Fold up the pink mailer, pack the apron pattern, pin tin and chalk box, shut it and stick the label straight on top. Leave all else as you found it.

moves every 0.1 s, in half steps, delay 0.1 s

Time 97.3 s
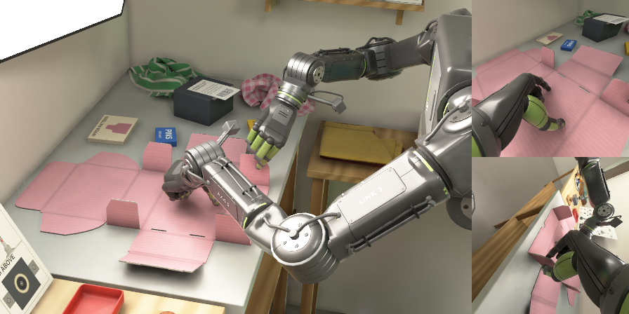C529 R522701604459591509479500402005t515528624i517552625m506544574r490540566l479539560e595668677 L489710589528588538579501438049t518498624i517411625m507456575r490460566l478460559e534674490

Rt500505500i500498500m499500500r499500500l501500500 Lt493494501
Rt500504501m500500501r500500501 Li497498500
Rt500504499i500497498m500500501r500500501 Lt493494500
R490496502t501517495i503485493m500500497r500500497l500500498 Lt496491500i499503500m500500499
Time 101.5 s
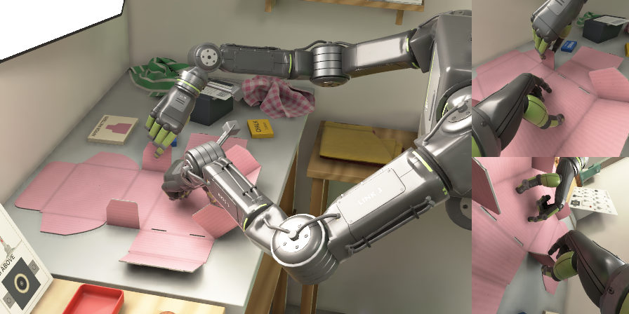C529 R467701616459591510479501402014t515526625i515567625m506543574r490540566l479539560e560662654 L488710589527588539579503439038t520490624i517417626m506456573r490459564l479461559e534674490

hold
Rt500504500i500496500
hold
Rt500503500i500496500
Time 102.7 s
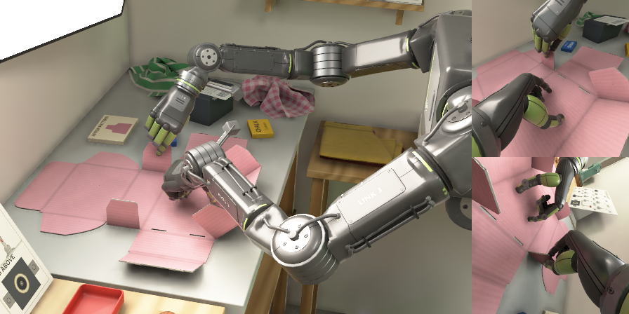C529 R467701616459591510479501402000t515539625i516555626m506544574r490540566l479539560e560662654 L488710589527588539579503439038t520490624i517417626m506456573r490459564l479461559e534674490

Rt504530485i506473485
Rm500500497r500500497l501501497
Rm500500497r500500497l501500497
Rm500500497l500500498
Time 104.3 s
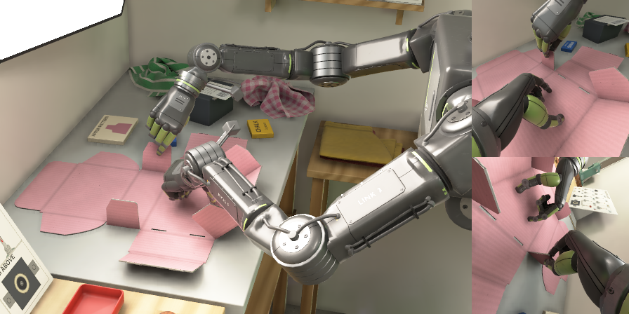C529 R466701616459591509479500402000t515542623i516553625m507545562r490542556l478542551e560663654 L488710589527588539579503439038t521490624i517417626m506456573r490459564l479461559e534674490

R521490495
R534488491
R544490486
R553494482
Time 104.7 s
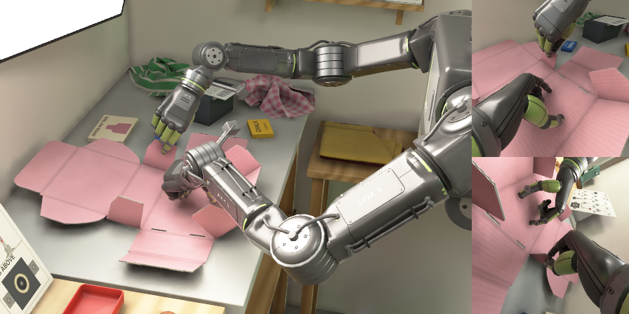C529 R471699614458590509479501402000t515542623i516554625m507545562r490542556l478542551e564664658 L488710590528588539579503438039t521491624i517418626m506456573r490459564l479461559e534674490

R559502479
R559512479e534510528
R553520482
R545526485
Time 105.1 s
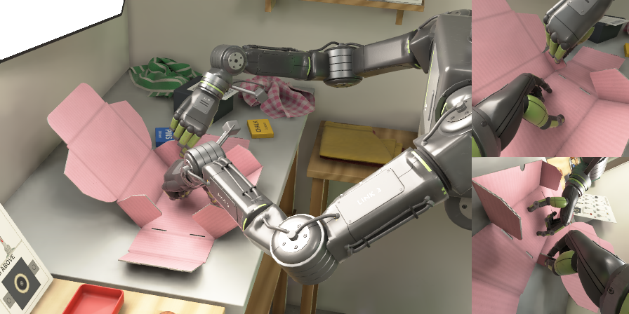C529 R482701611458590510479501402000t514542623i516553625m507545562r490542556l478542551e572667664 L489710590528588539579502438039t520491624i518419626m506456573r490459564l479461559e534674490

R538530487
R528528488
R521522490
R515520493
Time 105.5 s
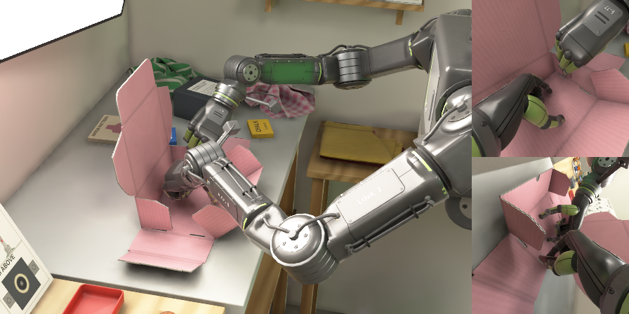C529 R487705610458590509479500402000t513542623i516553625m507545562r490542556l478542551e575669665 L489710590528588539579502438039t520491624i518419626m506456573r490459564l479461559e534674490

R511516494
hold
hold
L504502493t495504500i498493499
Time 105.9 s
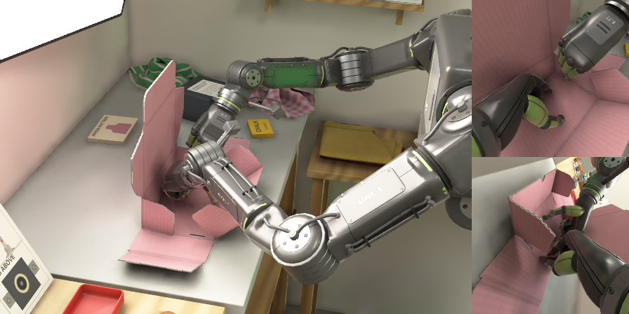C529 R489708610457590509479500402000t513542623i516554625m507545562r490542556l478542551e576670665 L489710590528588539579502438039t520491624i518419626m506456573r490459564l479461559e534674490

Rt508527487r500501500 L501470490t495505501i498491500r500500501
L497428475t497508500i498490500m500500501
L501398456t499508500i499492500l500500501
R507506496 L504390441r500501501
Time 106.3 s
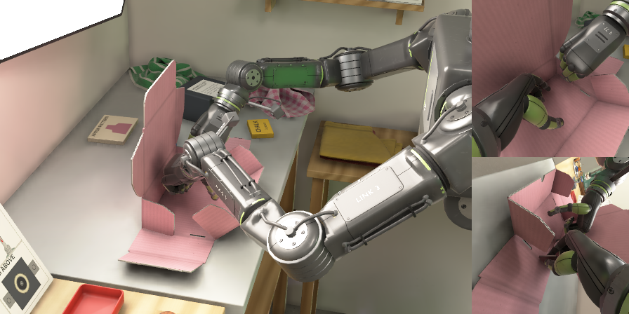C529 R489708609458590509479500402000t514542623i516553625m507545562r490543556l478542551e576670665 L488703587529588537579500438050t516497625i516409626m506456574r490459565l479461559e533671488

L509396431501506504500
L520432425509530522500
L531472422516556544500
L537488424519570555500
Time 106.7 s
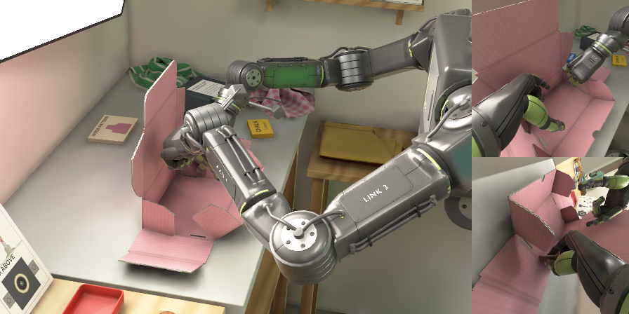C529 R489708609458590509479500402000t514542623i516553625m507545562r490543556l478542551e576670665 L490684573525590537573507432058t515503624i515404626m506456574r491460566l478461560e533664474

L537484427521572556500
L541480431521574556500
L545476435521576559500
L537480453516558546500
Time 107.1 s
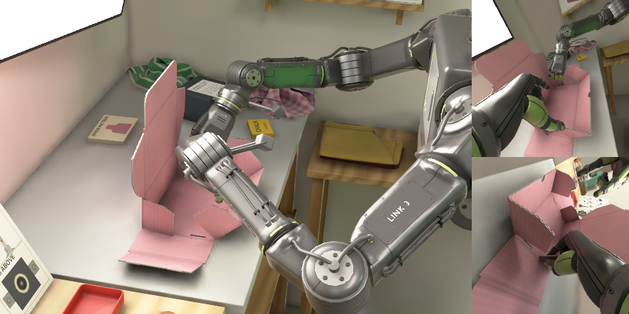C529 R489708609458590509479500402000t514542623i516553625m507545562r490543556l478542551e576670665 L497681557508591541520539410058t515503624i515404626m506456574r491460566l478461560e543666460

L519490480510528521500
hold
hold
hold
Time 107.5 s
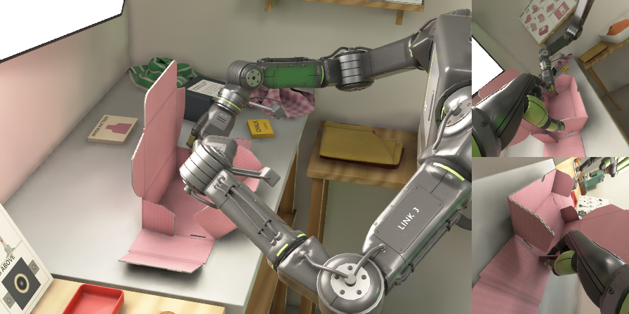C529 R489708609458590509479500402000t514542623i516553625m507545562r490543556l478542551e576670665 L502679551501588548487547413058t515503624i515404626m506456574r491460566l478461560e547668458

hold
Lt501500500i500499500
Lt519489502i501491498m500500508r500500502
Lt548462494i505473489m498487535r499500518l500501507
Lt556436476i508463480m497441550r496470549l496491531
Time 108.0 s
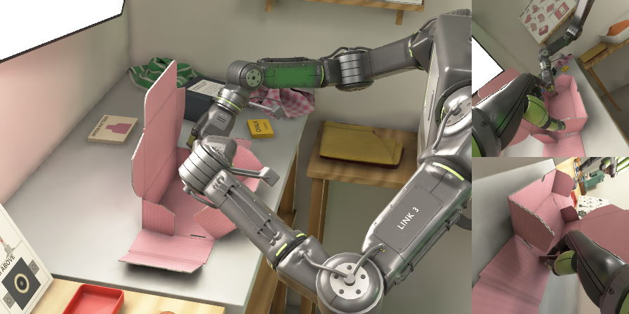C529 R489708609458590509479500402000t514542623i516553625m507545562r490543556l478542551e576670665 L502679551501588548487547413055t528497626i516398624m506457580r491461568l478461560e547668458

Lt532420458i509467478m498398521r493418543l486453543
Rt508527486 Lt493428456i507482485m500412493r493400510l479425521
Lr496431484l483431493
Lt484484491i502495495m501489491l496465485
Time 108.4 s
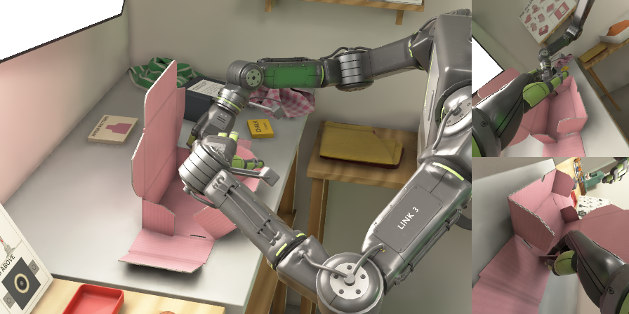C529 R489708609458590509479500402000t514542623i516553625m507545562r490543556l478542551e576670665 L502679551501588547487547413032t569406579i526361601m504357612r483370612l461402602e547668458

Lt492495498m501493493r500494494l501489491
L501508499r500495494l502494494
L501546496t497499500i500499498m500496496e510512498
L500586494499502501500t499499500i500499498e517526502
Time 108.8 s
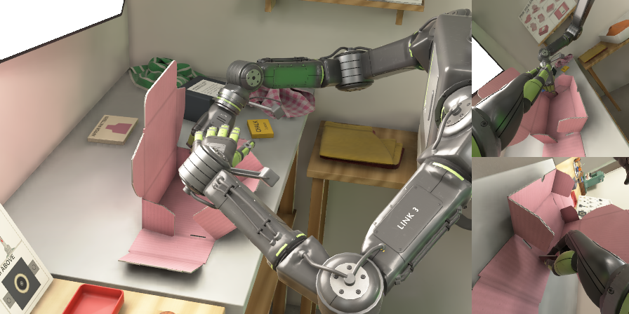C529 R489708609458590509479500402000t515542623i516553625m507545562r490543556l478542551e576670665 L501680551501588548487547413030t556396575i527356597m505348603r482357599l460379586e548669457

L501604493e521536509
L501598496500502500500i500499498e520534514
L499576499t501500500
L493552502t500500499
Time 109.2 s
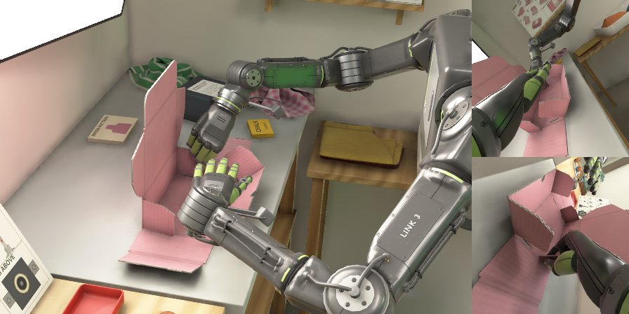C529 R489708609458590509479500402000t515542623i516553625m507545562r490543556l478542551e576670665 L501700550502588547486547413029t556396575i527358599m504347602r482355597l460377585e551675459

L486530503499500499500
L480520503499500496500t497499500
L476512505500500494500t494498501
L475510506498500493500t498499500
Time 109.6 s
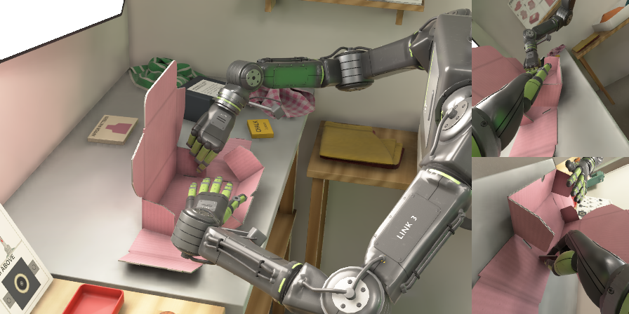C529 R489708609458590509479500402000t515542623i516553625m507545562r490543556l478542551e576670665 L498709551504588547487547413028t555396574i527359600m504347602r482355597l460377585e550678465

L470508508497500489500t501500500
L465512508496500487500t503501500
L463518509496500487500
L465522511496498487500
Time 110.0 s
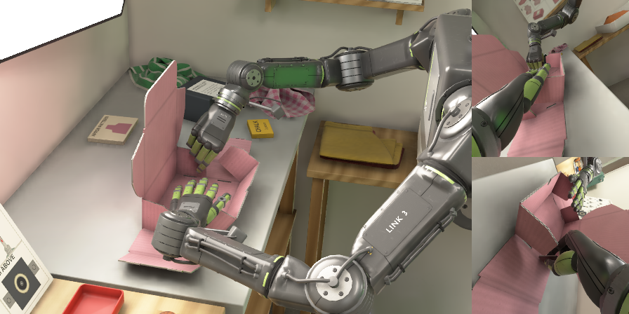C529 R489708609458590509479500402000t515542623i516553625m507545562r490543556l478542551e576670665 L491710552511588546490547412028t557396573i527359600m504347602r482355597l460377585e543676473

L473528508496498487500t500501502
L483532506494500489500t500502503
L494530503t502503503
L503526500497500500500t502503504
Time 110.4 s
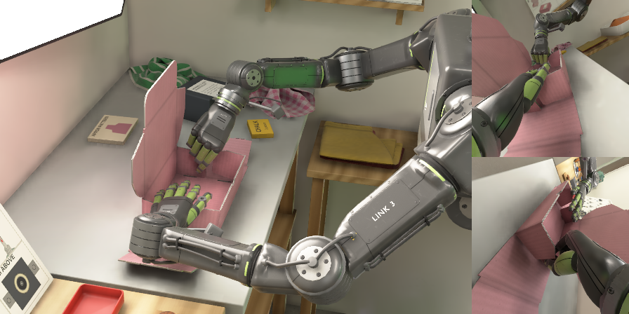C529 R489708609458590509479500402000t515542623i516553625m507545562r490543556l478542551e576670665 L485713554520588544495546411027t555395573i527359600m504347602r482355597l461377584e538675480

L506516497l499501501
L507506498
L507504501t502503503l499501502
L507506507t503503503
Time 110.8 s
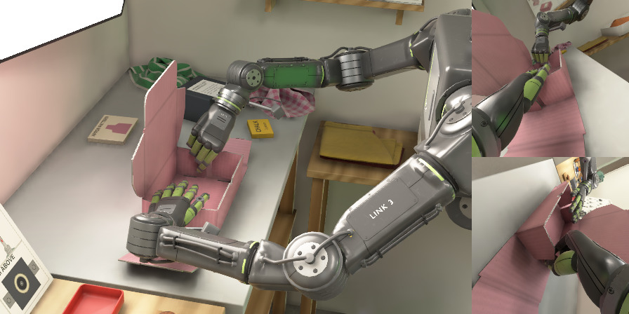C529 R489708609458590509479500402000t515542623i516553625m507545562r490543556l478542551e576670665 L485712554520588544495545411028t556396575i527359600m504347602r482355597l460377585e538675480

L509510511t502502502l499501501
L507514513l500503503
L507520510l500504504
L507526507l499498497
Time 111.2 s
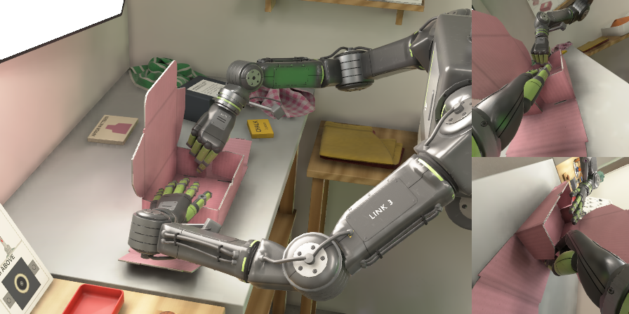C529 R489708609458590509479500402000t515542623i516553625m507545562r490543556l478542551e576670665 L485712557519588544495546411030t557397575i527359600m504347602r482355597l460380589e538675481

L509530505t501501501
L509532505t501501501l499496494
Rt509527487 Ll499497495
Ll499497495
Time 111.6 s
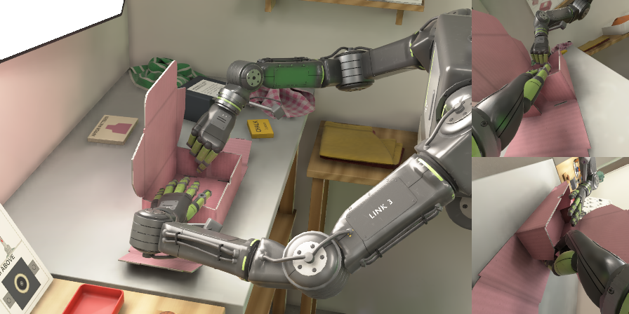C529 R489708609458590509479500402000t515542623i516554625m507545562r490543556l478542551e576670665 L485713559518588545495546411028t556396574i527359600m504347602r482355597l460379588e538676482

L508528497l499498495
Lt503503502
Lt503503502l500501498
R504504499t506518492i504482492 L510526496497502497500t503504503l500499498
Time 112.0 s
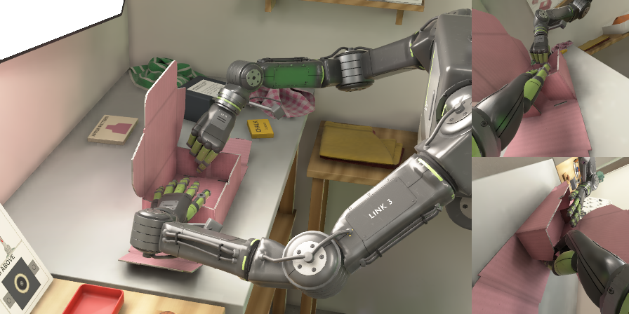C529 R489708609458590509479500402000t515542623i516553625m507545562r490543556l478542551e576670665 L485713559518588544495546411027t554395573i527359600m504347602r482355597l460377584e538676483

R503500500t502504499i501496499 Lt503503503
R503496500t500498500i500501500 Ll500499500
R501496499t500497500i500503500 Lt505504503l500501501
R500490500t500493500i499506500m500500501r500500501l500500501 Lt504504504l500501502
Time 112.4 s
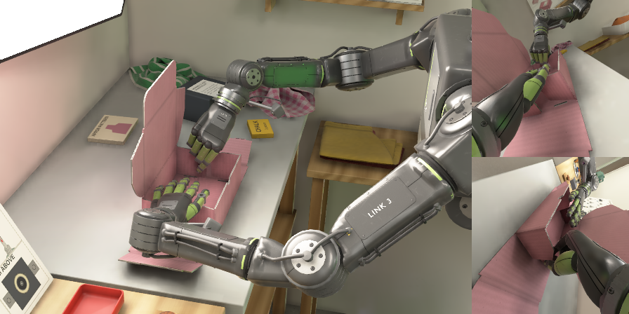C529 R489707609459591509480500402000t514539624i516555625m507545562r490543556l478542551e576670665 L485713559519588544495546411027t553395573i527359600m504347602r482355597l460375582e538676483

R501472501t501479500i499521500m500499505r500498504l500498504 Ll500501502
R503450506t500477500i499521500m500499504r500499503l500499503 Lt506504503l500501502
R507428507t500484500m500499507r500498506l501498505 Lt505504503l500501502
R514422514497510497500m500500506r500500504l500500503 Lt505504503l500501502
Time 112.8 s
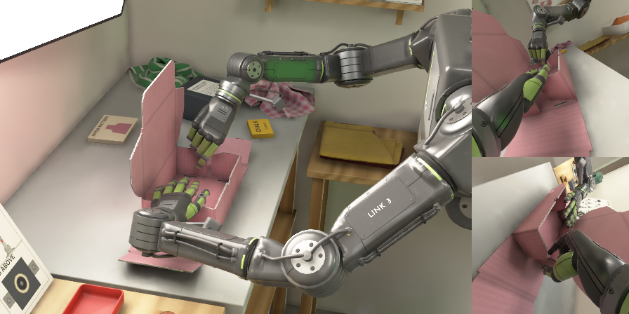C529 R490702610459591509480500402021t515522624i515573625m507544566r490542559l478540554e576667666 L485713559519588544495546411028t554396574i527359600m504347602r482355597l460376583e537676483

R522440529488538489500m500500506r500500504l500500503 Lt506504503l500501502
R528464543481562482500r500500502l500500502 Lt505503503
R532474553477574478500r500500502 Lt504503503
R534482563475580476500l501500501 Lt504503503l500501502
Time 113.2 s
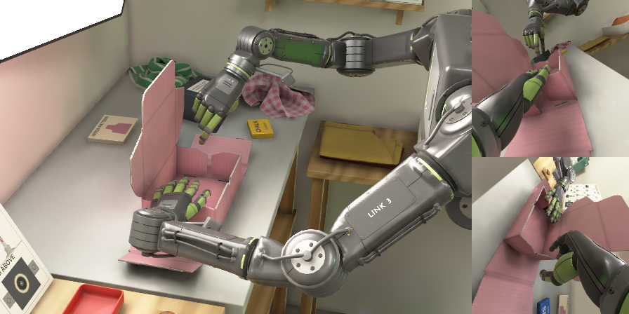C529 R494689616468594511455496411031t515515624i515578625m507544573r490541564l478540558e579663672 L485713559519588544495546411029t556397575i527359600m504347602r482355597l460377584e537676483

R534502588470588474500r500499501l501500501
R533522607468598475500r500499501 Ll500501501
R526534603477598486500l500499501 Ll500503503
R516544585483590495500 Ll500504504
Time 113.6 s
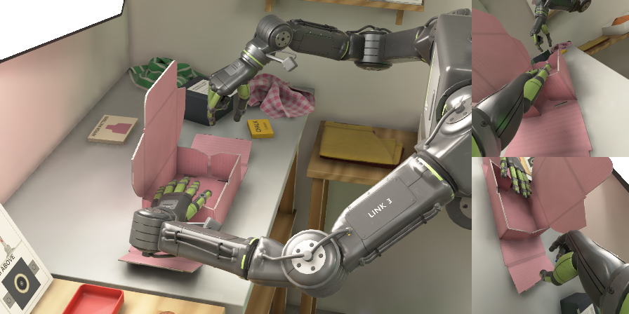C529 R503691638494600502406495467031t515515624i515578625m507544574r490540566l479540559e595662680 L485713559519588544495546411029t557397575i527359600m504347602r482355597l460378587e538676483

R510556559476574499500 Ll499499498
R505564535465554502500 Lt503503502l499497495
R502564516452532507500 Ll499496494
R500552503449514509500 Lt503502502l499497494
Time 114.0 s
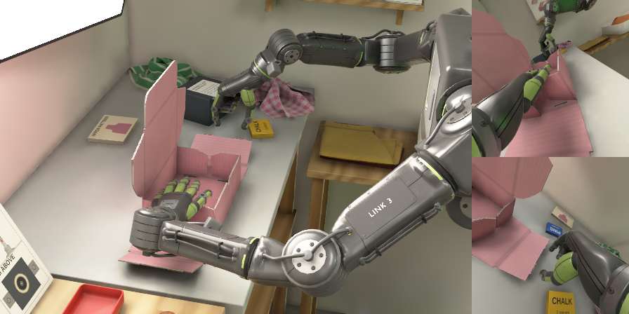C529 R505703649492598482402495517031t515515624i515578625m507544574r490540566l478539560e605666681 L485713559518588544495545411029t556396575i527359600m504347602r482355597l460380589e537676483

R500528497469506506500 Lt502502502
R500506497492502503500 Lt502502503l500499496
Lt503503503l500498496
Ll500499499
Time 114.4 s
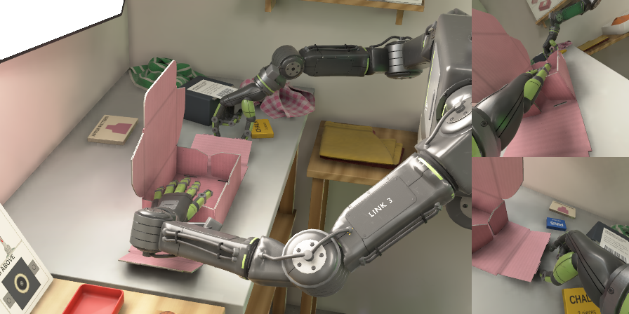C529 R505708648487593465403495522031t515515624i515578625m507544574r490540566l478539560e609668680 L486713559519588544495546411028t556396574i527359600m504347602r482355597l460377583e538676483

Lt503504504l500500501
Lt503504504
R499500496 Lt502503503l500501502
Lt503503503l500501502
Lt503503503l500501502
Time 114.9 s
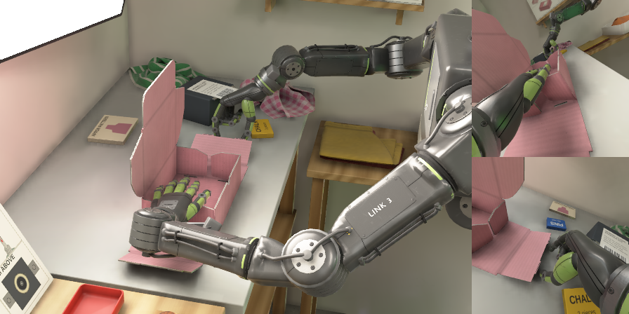C529 R505709648487593465403495522031t515515624i515578625m507544574r490540566l478539560e608668680 L485713559519588544495545411029t555396575i527359600m504347602r482355597l460376583e537676483

hold
Ll500501502
Ll500500501
Re500510494 Ll500501502
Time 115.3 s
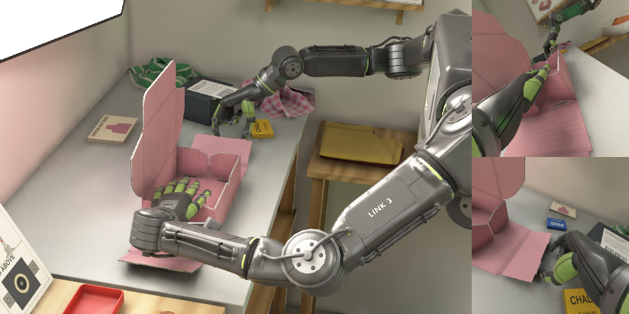C529 R505709648487593465403495522031t515515624i515578625m507544574r490540566l478539560e608668680 L485713559519588544495546411029t555396575i527359600m504347602r482355597l460377584e537676483

Re501534482 Lt503503502l500502502
Re501552467
Re499558458 Ll499501500
Re496558452 Lt503502502l499500500
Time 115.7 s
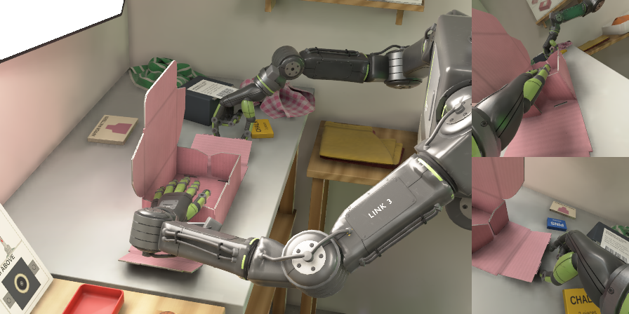C529 R505709648487593465403495522031t515515624i515578625m507544574r490540566l478539560e609674676 L485713559519588544495545411028t554396574i527358600m504347602r482355597l461378586e537676483

Re493558449 Lt504503502l499501501
Re489556445 Ll500501501
R500500497e485552441 Lt503502503
Re480548437 Lt505503503l500501501
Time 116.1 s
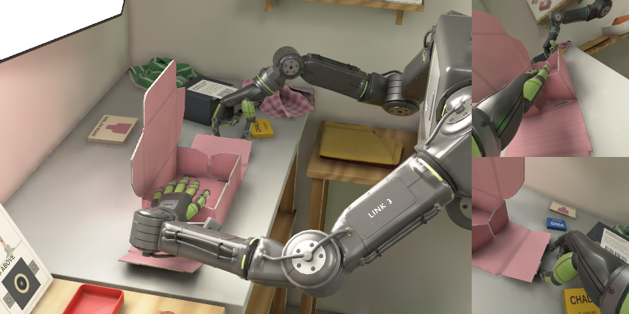C529 R505708648487593465403494522031t515515624i515578625m507544574r490540566l478539560e607687665 L485713559519588544495545411028t553396574i527358600m504347602r482355597l460378586e537676483

Re478542437 Ll500499500
Re484526456 Lt505504503
hold
R500498500
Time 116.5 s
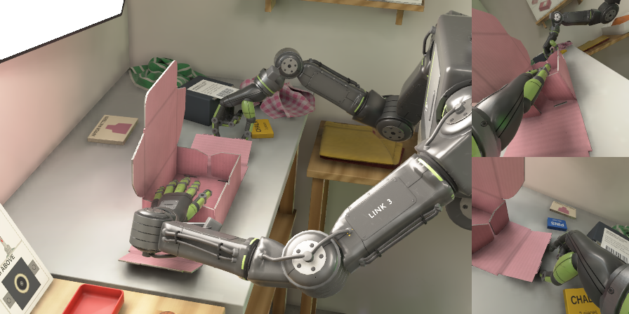C529 R505708648487593465403494522031t515515624i515578625m507544574r490540566l478539560e603695653 L486713559519588544495546411029t556396574i527358599m504347602r482355597l460376585e537676483

hold
hold
R491506466483504503500 Lt503503502
R483510437473506508500
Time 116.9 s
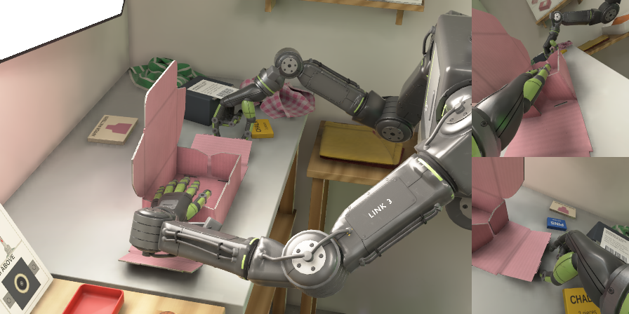C529 R504708648486592464403494523031t515515624i515578625m507544574r490540566l478539560e603696651 L485713559519588544495545411029t556396574i527358599m504347602r482355597l460377585e537676483

R483508428482500513500 Lt503503503l500501500
R487498432499494524500 Lt507504502
R496492441512500551500 Ll500500499
R502482449521508573500i500500501 Ll500501500
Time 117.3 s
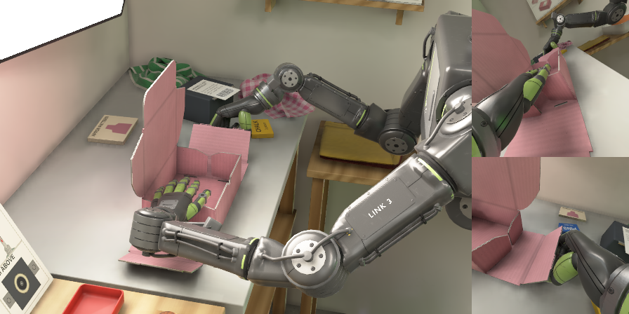C529 R501709633473585455404482523031t515515624i515578625m507544574r490540566l478539560e609702641 L485713559519588544495545411029t556396574i527358599m504347602r482355597l460378585e537676483

R503464450523510566500e570532412 Lt505504503l499500500
R496446443522506549500e533518437 Lt504504503l499500499
R483442437525488532500i502497500e497500503 Lt502503504l500499499
R476448433530466518500i502496500 Lt500502504l500499499
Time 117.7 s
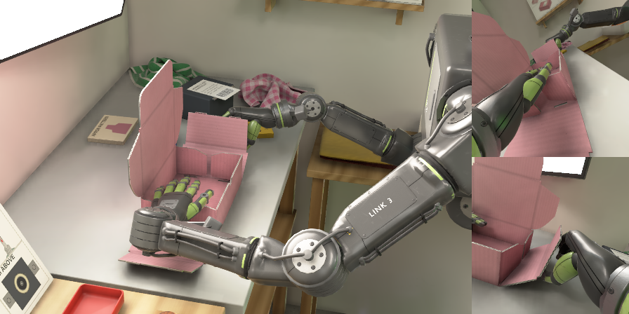C529 R499700623437571470423440521032t515516624i514581626m507544574r490540566l478539560e618707631 L486713559519588544495545411030t559397573i527358599m504347602r482355597l460377584e537676483

R472460428536448509500i502497500 Lt500503504l500498499
R472476431540438505500 Lt497502504i500498497l500499500
R478490451544432503500e419412630 Lt498502503l500502502
R488500475542434502500e427410605 Lt502502503l500503504
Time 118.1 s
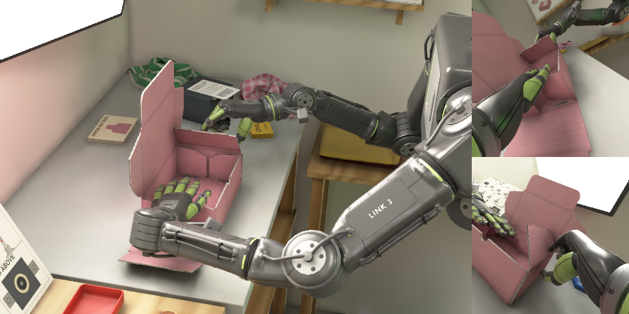C529 R494693608444576467429435473030t515515624i515578626m507544574r490540566l478539560e603694655 L486713559519588544495545411029t554396575i527358599m504347602r482355597l460375582e537676483

R496504490527458501500e456442557 Lt503502502l500504504
R500502494508484500500 Lt501502502
Ri501499499 Lt497501502l500502502
Ll500502502
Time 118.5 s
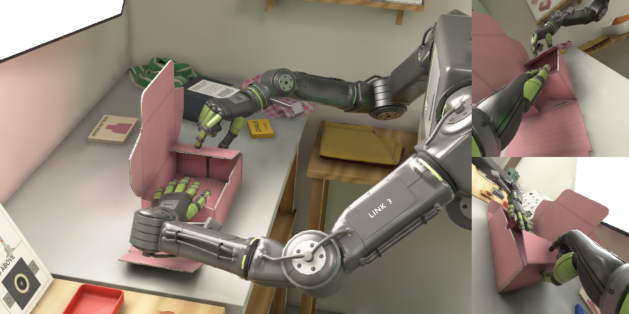C529 R493693606451581466440441446031t515515624i515579626m507544574r490540566l478539560e598686663 L486713559519588544495546411028t552396575i526359600m504347602r482355597l460379586e538676483

Lt500501502
R499502496506492500500i500495500
R497504492526466502500 Lt501501502l500501501
R498508487545442505500 L507526496t500501502l500500501
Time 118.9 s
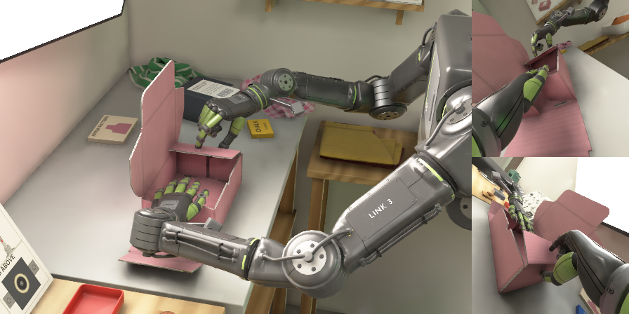C529 R494694606453582467443443441031t514515624i515578625m507544574r490540566l478539560e594684664 L486713559519588544495546411027t551395575i526359600m504347602r482355597l460380587e538676483

R500510486561438503500i500496500 L504522496
R501514487568446499500i500496500 L503518497l500499499
R500516489572468489500i501500500 L501512499l500499499
R498518490575490483500t501508500i502494500m500500499r500500499l501500499 L501510499
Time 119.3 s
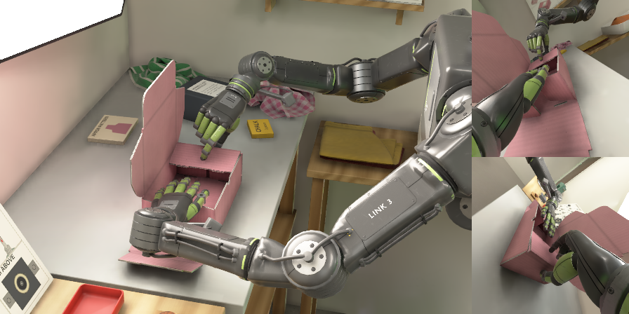C529 R494697604463592489476479405029t515515624i514575625m507544574r490540566l478539560e578673664 L485713559519588544494545411028t551395575i526359600m504347602r482355597l461379587e537676483

R498514493572500483500r500500498l501500498 L501510499l500498498
R500512497561502486500m500500498l500501498
R503508503539502491500t500506499i500493499 Lt499500501l499499498
R503504506518500495500t500506499r500501499 Lt499500500l499500500
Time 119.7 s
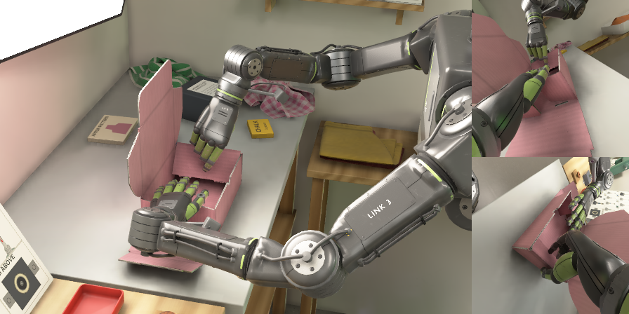C529 R494700604473590534478528407020t516522624i516570625m507544572r490540564l479539558e565665658 L485713559519588544494546411028t552396575i526359600m504347602r482355597l461376585e537676483

R503500508501500499500i500494499m500500499 Ll499500499
R503498508490500502500t500504500i500494499 Ll500501501
R504498510477500506500i501493499
R503498511468500508500t500504500 L506510500t500500501
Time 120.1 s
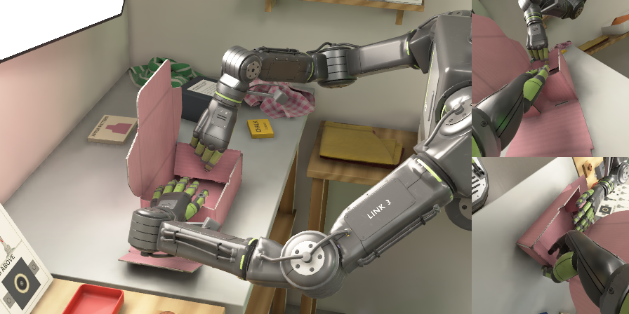C529 R494701606473590535478530407015t515526623i515568625m507544571r490541563l478540557e565665658 L485713559519588544494546411028t552396575i526359600m504347602r482355597l460376584e537676483

R503498511463500509500i501493499
R503498511459500511500t500503499 Lt499500500l500501501
R503498511459500511500t500503499i500493499
R502500510466500509500
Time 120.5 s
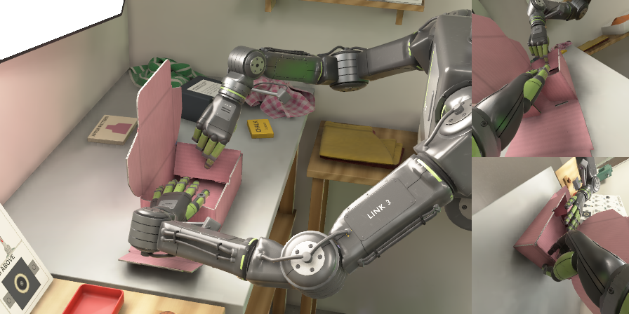C529 R495701606468594511477503403011t515529624i516566625m507544571r490541563l478540557e574670664 L485713559519588544494545411028t553396575i526359600m504347602r482355597l460377585e537676483

R500498506480500506500i501493499
R500498503t500502500i501492498 Lt501500500l500501501
Rt500504500i501491498r500500499l500500499
Rt501505499i501490497m500500499
